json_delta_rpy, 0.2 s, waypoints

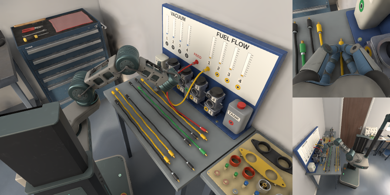R 301 -546 23, 71 6 -70, -43 -75 -51, 7, tips 0 -9 160, 11 0 161, 0 17 157, -17 0 157. Base. Camera -591 -282 800, 70 -14 -70, -26 -96 -7

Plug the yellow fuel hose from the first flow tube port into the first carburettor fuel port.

{"arm": {"position": {"x": 1.1, "y": 0.3, "z": -2.7}, "rotation": {"roll": 0.2, "pitch": 0.1, "yaw": 0.0}, "grip": 0.00, "thumb": {"thumb_x": 0.0, "thumb_y": 10.6, "thumb_z": -4.8}, "index": {"index_x": -13.4, "index_y": 0.0, "index_z": -7.5}, "middle": {"middle_x": 0.0, "middle_y": -8.0, "middle_z": -3.0}, "ring": {"ring_x": 8.0, "ring_y": 0.0, "ring_z": -3.0}}}
